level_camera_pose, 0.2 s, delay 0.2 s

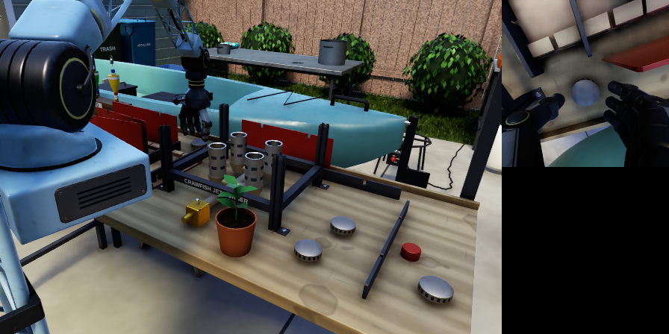R -191 475 1328, 0 100 0, -59 0 80, 74, tips 0 -50 176, 30 48 178, 0 47 178, -30 47 178. Base. Camera 544, 1 42 91, 100 -3 0
R452619582500600500441500580074t500500500i500500500m500500500r500500500 B500500500

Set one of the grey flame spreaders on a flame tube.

Rm500501500
